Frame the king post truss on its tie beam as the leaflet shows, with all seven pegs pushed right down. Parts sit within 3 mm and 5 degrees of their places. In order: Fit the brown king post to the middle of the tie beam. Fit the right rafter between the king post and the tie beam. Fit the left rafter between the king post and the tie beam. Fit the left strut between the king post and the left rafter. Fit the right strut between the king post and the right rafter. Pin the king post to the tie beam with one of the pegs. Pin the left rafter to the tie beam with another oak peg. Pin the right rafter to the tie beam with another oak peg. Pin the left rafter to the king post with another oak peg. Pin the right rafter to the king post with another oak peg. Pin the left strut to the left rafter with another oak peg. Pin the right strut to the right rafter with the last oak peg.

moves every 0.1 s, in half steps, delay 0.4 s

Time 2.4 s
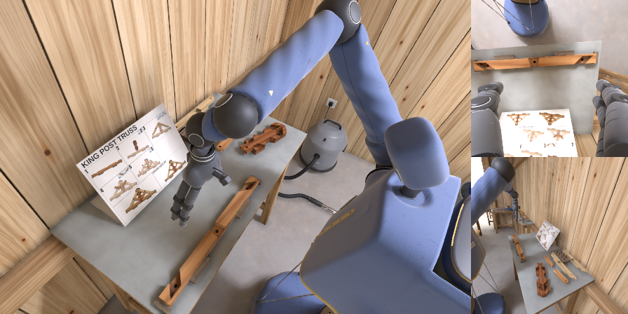C548 R489671362500600501438501422152t500408677i515590678m485590678e572570442

B499530500
B499524500
B499517500
B500510500
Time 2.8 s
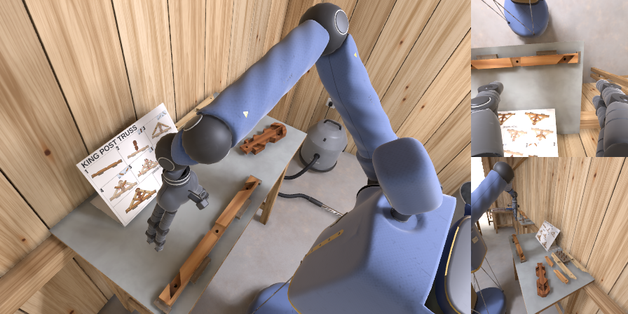C548 R477671345500600501438501422152t500408677i515590678m485590678e559570424

hold
hold
hold
hold
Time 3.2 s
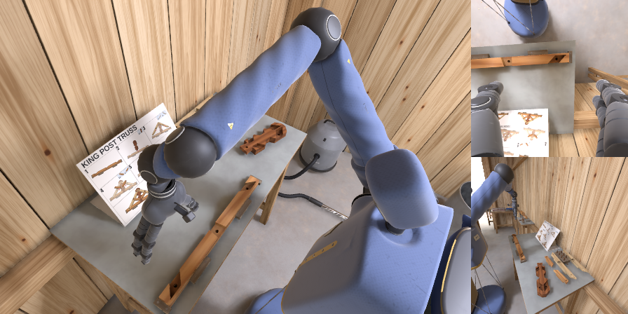C548 R472671338500600501438501422152t500408677i515590678m485590678e553570416

hold
hold
hold
hold
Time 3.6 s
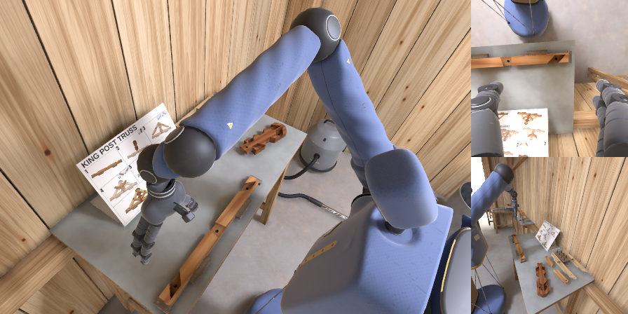C548 R472671338500600500438501422152t500408677i515590678m485590678e552570415

R506488505500498500500t500506500i500494500m500494500
R512480517500494500500t500512500i500488500m500488500
R524486541500488500500t500511500i500489500m500489500
R536500566500484500500t500510499i500490499m500490499
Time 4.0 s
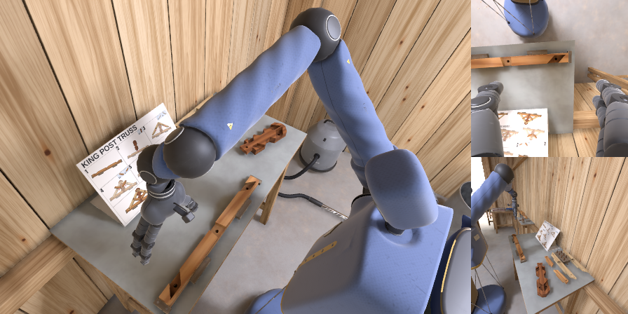C548 R472671338500600500438501422152t500408677i515590678m485590678e552570415

R548518589500480500500t500507499i500489499m500489499e546500583
R556530604500476500500t500506500i500489500m500489500e555502594
R560538610500474500500t500506500i500488500m500488500e559508598
R560542610500474500500t500507500i500487500m500487500e559514596
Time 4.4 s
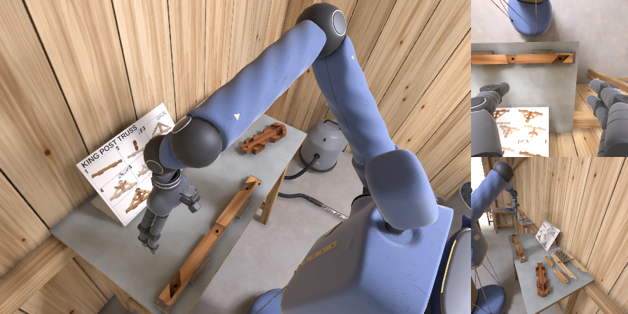C548 R475669344500600500443501418136t500420677i515578679m485578679e556568419

R558542606502474498500t500508500i500488500m500488500e560516588
R558542606502474498500t500508500i500488500m500488500e562518584
R556542606502474498500t500508500i500488500m500488500e565520581
R558540608502474500500t500509500i500488500m500488500e569522579
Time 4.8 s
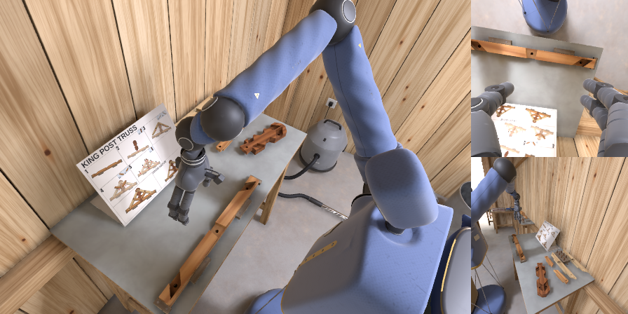C548 R487676368500600500458500409114t500428677i515565678m485565678e567569439

R558540608502474500500t500509500i500488500m500488500e571524575
R558542608502474498500t500510500i500495500m500495500e573526571
R556542606502476498500t500510500i500495500m500495500e574528565
R556540606502476500500t500511500e578528562
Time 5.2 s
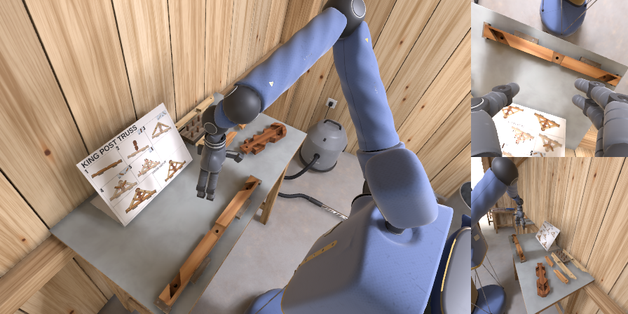C548 R499685391500600500477500403090t500438677i515550678m485550678e581573458

R556540608502474500500t500501500i500499500m500499500e581532560
R558540606502474500500t500507499i500492499m500492499e579536558
R558542608502474498500t500503500i500499500m500499500e579538554
R558542610502474498500t500505500e580540550
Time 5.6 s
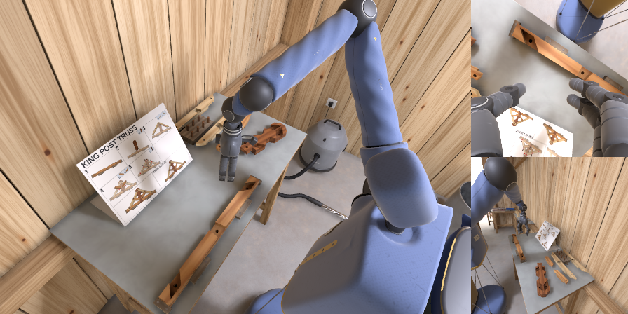C548 R512695416500600500497500400070t500449677i515542678m485542678e598578474

R558540608502474500500t500505500i500499500m500499500e580542544
R558540608502474500500t500503500i500502500m500502500e582544544
R558540608502474500500e579548540
R556540608504476500500m500502500e577548536
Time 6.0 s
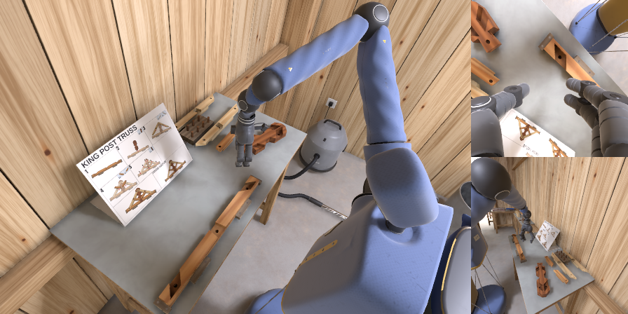C548 R523703437500600499514499401060t500455676i515537678m485537678e616586487

R556540608504476500500e576548529
R558542610502474498500e574550527
R558540610502474498500e570548523
R556538608504474500500e566548520
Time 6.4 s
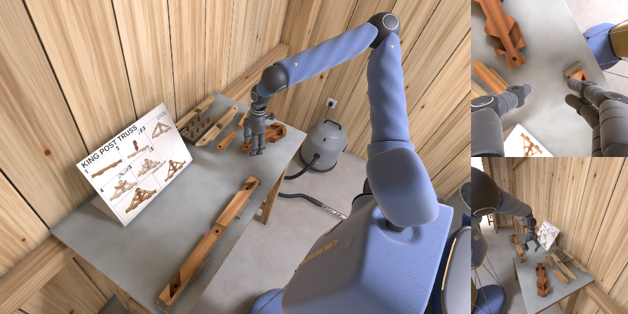C548 R537714464500600499536499407058t500459676i515540678m485540678e635595496

R553538600504476500500e559542516
R548536587504480500500
R537532572504484498500e537546516
R527528555504488498500e528558521
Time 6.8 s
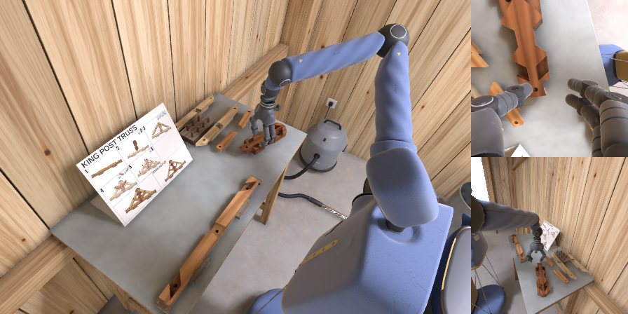C548 R549724488500600499553499415059t500459676i515540678m485540678e651606502

R517524534502492500500e518548518
R508518519502498500500e509528511
R504506504
hold
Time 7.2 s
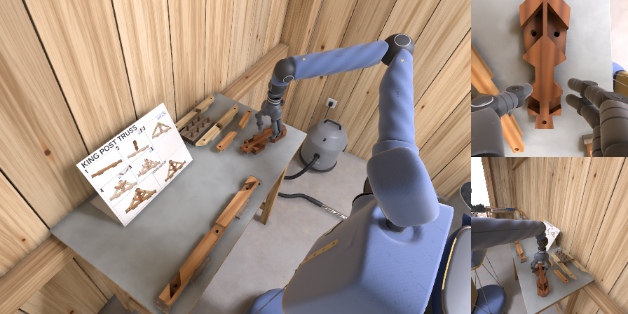C548 R559732506500600499565499424059t500459676i515540678m485540678e662615505

hold
hold
hold
hold
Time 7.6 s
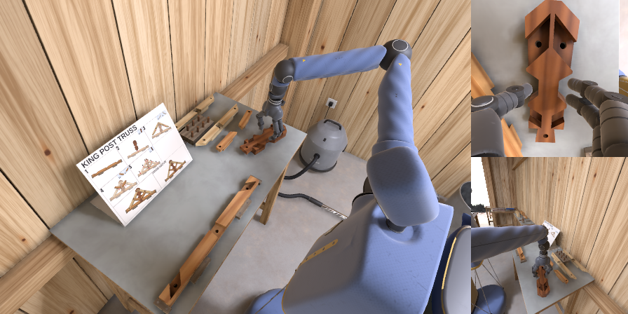C548 R561736510500600500567500426059t500459676i515540678m485540678e665622508

R498496496
R499494494
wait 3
R496508496
R492520495
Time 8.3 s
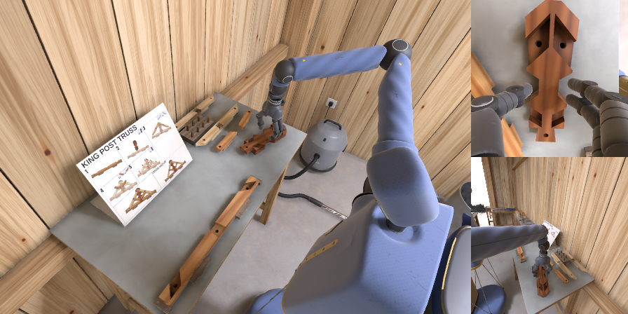C548 R560735509500600500567500425059t500459676i515540678m485540678e665621507

R492532497
R496538498t500504500i500496500m500496500
R500530496t500505500i500495500m500495500
R502520496t500505500e499522508
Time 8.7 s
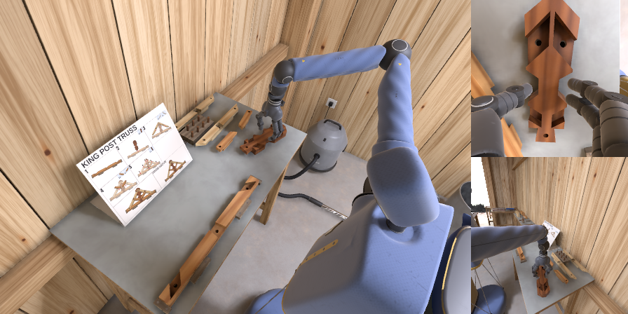C548 R560737509500600500567500425059t500459676i515540678m485540678e665622508

R500508496t500505500i500495500m500495500e501518506
Rt500505500i500495500m500495500e502512504
Rt500505500i500500501
Rt500505500i500501500m500500501
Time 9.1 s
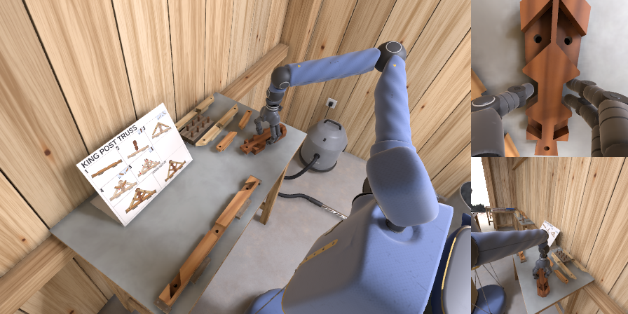C548 R559744509500600500567500426052t500462677i515537678m485537678e662625509

Rt500505500m500501500
Rt500505499i500495499m500496499
Rt500515495i500485497m500485496
R502492496t500526489i500476493m500476492
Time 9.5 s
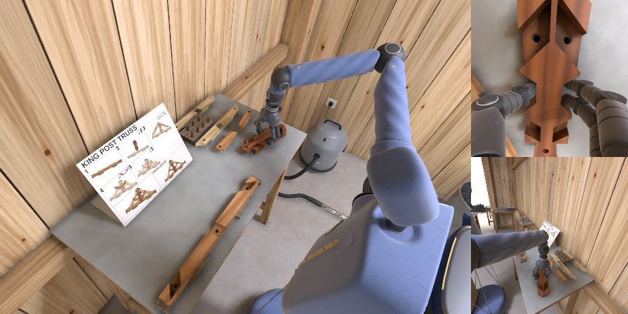C548 R559745509500600500567500426043t500468677i515534678m485533678e662626510

R500486496t500529487i500476492m500474491
R500474498t500530487i500476492m500474491
R498460496500498500500i500477493m500474492
R491440485500496500500
R481432470500490500500
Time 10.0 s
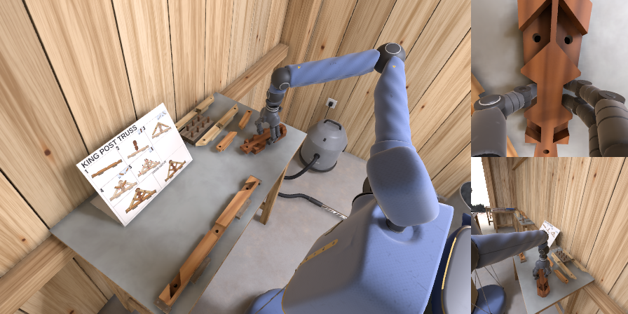C548 R559745509500600500567500425036t500472676i515530678m485530677e662626510

R463446444502476500500e465460489
R445466422502464500500e441458490
R436482409502460500500e428466493
R437492407500458502500e428472493
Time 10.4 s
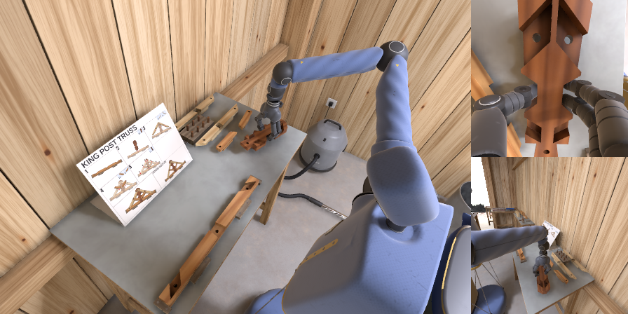C548 R558736508500600500568500427036t500472676i515530677m485530678e663624509

R436494409500458502500
R436494409500458504500
R437496405500456504500e421482488
R435496405500456504500e419480486
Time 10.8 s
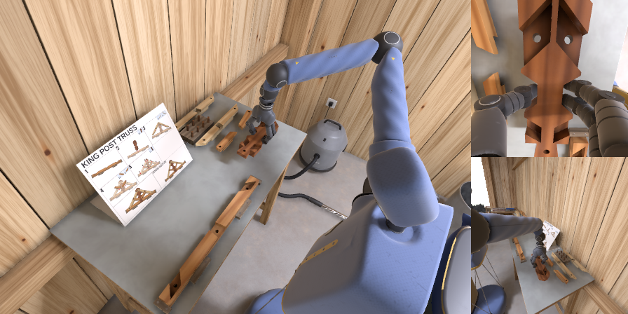C548 R546730491499600501585501447036t500472676i515530678m485530678e652615507

R435496407500458502500e417482484
R437496407500458504500e418486480
R437496407498458504500e420488478
R437496407498458504500e418488476
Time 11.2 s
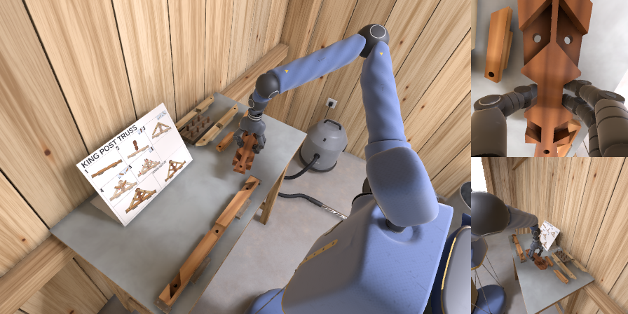C548 R533730472498600501597503477036t500472676i515530678m485530678e634609504

R434496409498458504500e416492474
R435496407500458504500e417492470
R436496409500458504500e419494468
R436496409498458504500e421496466
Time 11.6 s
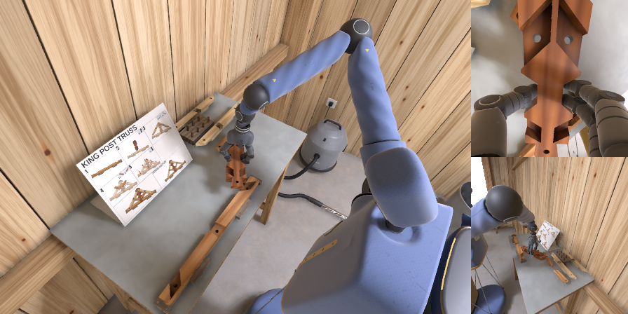C548 R519730453496600500600504508036t500472676i515530678m485530678e615603499

R436494409498458504500e421496462
R437496407498458504500e420498458
R435496407498458504500e420500454
R436496409498458502500e424502452
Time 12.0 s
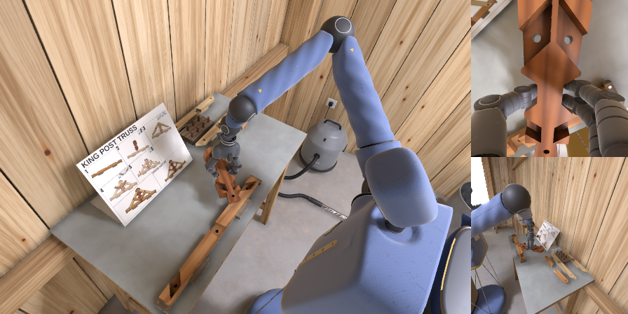C548 R507730436495600499593505535036t500472676i515530678m485530678e595600491

R440496414498460502500e428502451
R442498416498462502500e432504453
R451502429498468504500e442506460
R461508444498476504500e453510469
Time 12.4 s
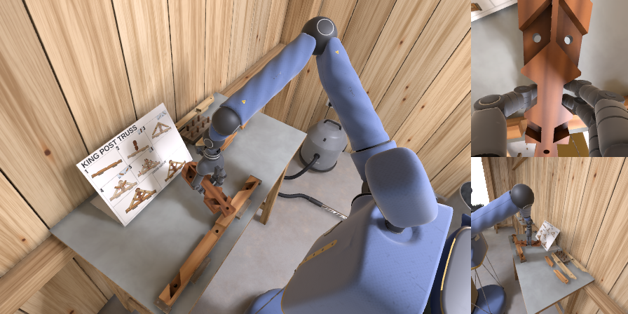C548 R491730414495600495575507566036t500472676i515530678m485530678e577598480

R477510464498486502500e469512483
R488512481
R497506490
hold
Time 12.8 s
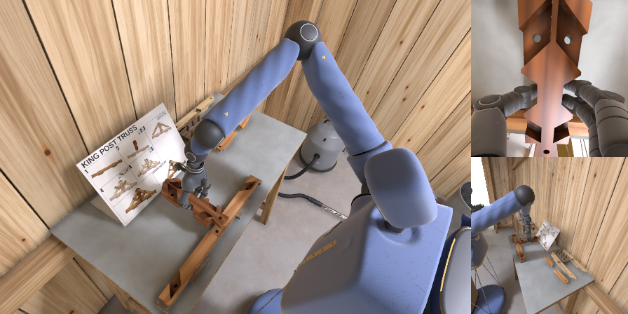C548 R480731398496600493555509583036t500472676i515530678m485530678e561598469

hold
hold
R498510498502502500500
R498524500504502500500
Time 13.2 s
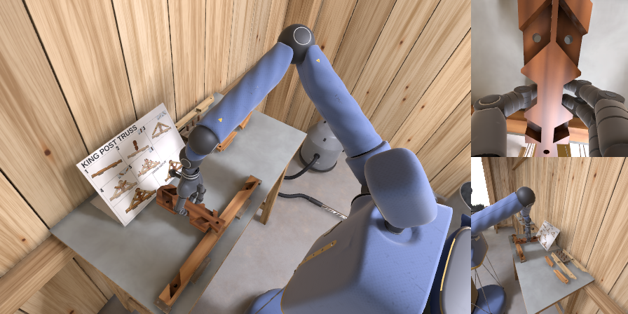C548 R477734394496600491552510585036t500472676i515530678m485530678e556600466

R498530498
R502526496
R504518496
R504508498
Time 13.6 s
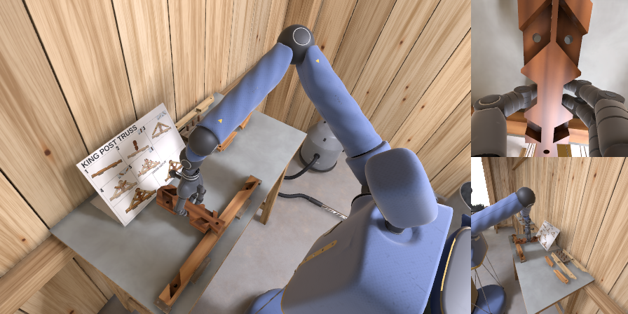C548 R477735394495600492552509585036t500472676i515530678m485530678e556601466

R506502501
R506500503
R504498502502500500500
R502500500504500498500
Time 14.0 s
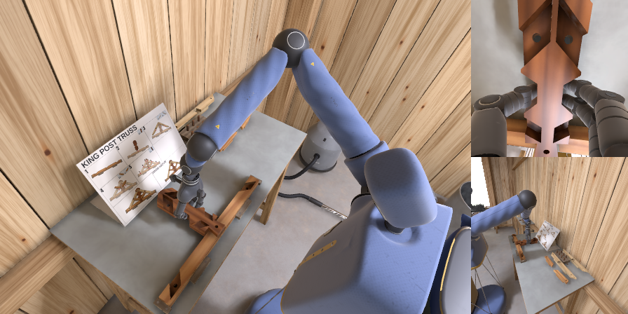C548 R477741394495600493552508585036t500472676i515530678m485530678e553604466

R500502498508500497500
R498504496513500495500
R499506494513500493500
R499508492509500495500
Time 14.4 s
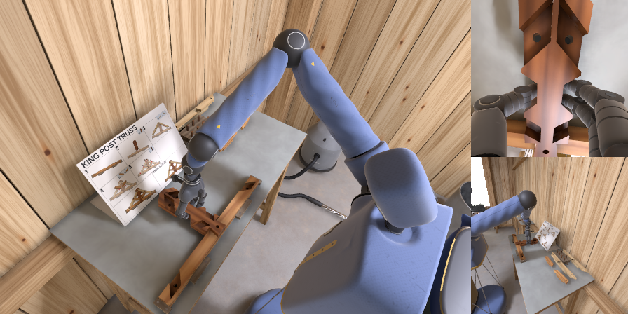C548 R478742395495600493553508585036t500472676i515530678m485530678e553605467

R499508494
R500506496502500500500
R500502496502500500500
hold
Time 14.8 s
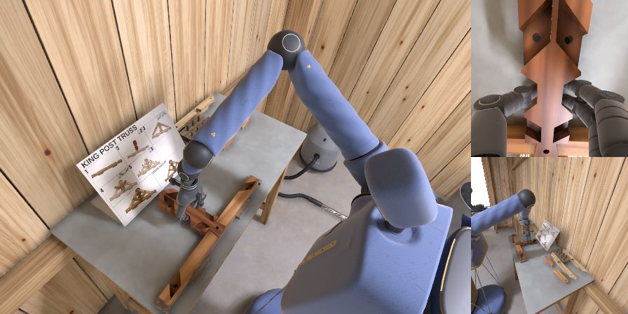C548 R478743395499600500553500585036t500472676i515530678m485530678e548603460

hold
hold
hold
Rt500529488m500473490
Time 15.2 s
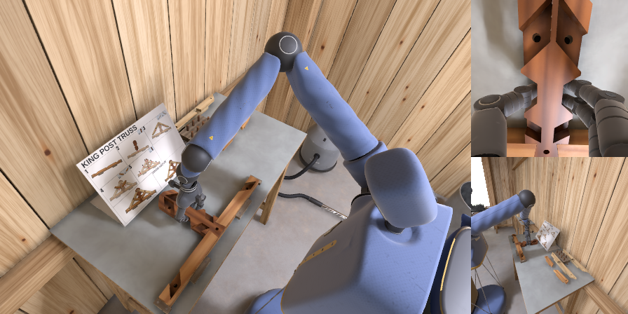C548 R478745394500600502553498585036t500472676i515530678m485530678e546604458

R500498498t500515495i500488497m500486496
Rt500501500i500499500m500499500
Rt500499500i500501500m500501500
Rt500498500i500503500m500503500
Rt500497500i500504500m500503500
Rt500491500i500508500m500507500
Rt500490500i500508500m500508500
Rt500493500m500505500
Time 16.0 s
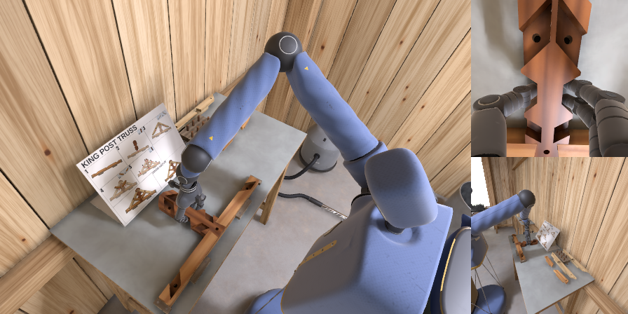C548 R478745394500600502553498585039t500470676i515531678m485532678e546604458

Ri500501500m500501500
hold
hold
Ri500499500
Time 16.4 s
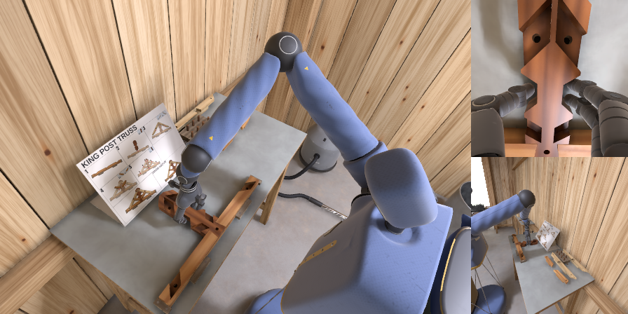C548 R478745394500600502553498585053t500463676i515538678m485538678e546604458

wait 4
R502498496
hold
hold
hold
R500484498e504490496
R500468500e513480495
R503448512500504500500e527474507
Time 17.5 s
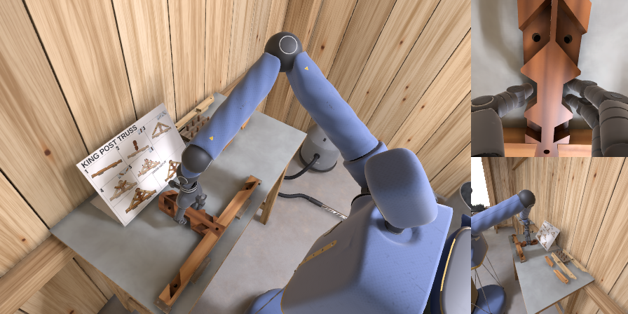C548 R478745394500600502553498585057t500460676i515539678m485539678e546604458

R509440533500510500500t500503500i500496500m500496500e540472520
R515448572500524500500t500507499i500494499m500494499e556482544
R522470607498536500500t500502501i500497500m500497500e568498565
R526486625498542500500t500508499i500493499m500493499
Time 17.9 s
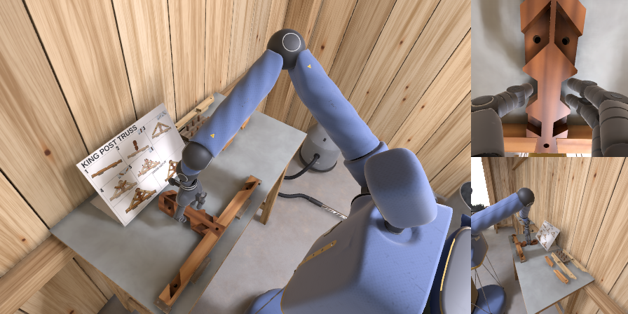C548 R478741395500600502553498585057t500460676i515539678m485539678e548601457

R526492629500542500500t500499501i500500501m500500501
R524496627502542498500m500501500
R524496625502544498500i500502500e565518557
R526496627502544500500i500501500e567516553
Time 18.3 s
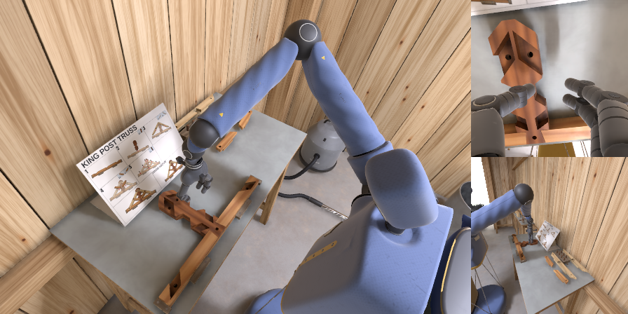C548 R482732413500600501569499572049t500464676i515535678m485535678e560597466

R526496629502542500500e567516551
R528496629500542500500e562520546
R526498629500544500500
R526496629502544500500
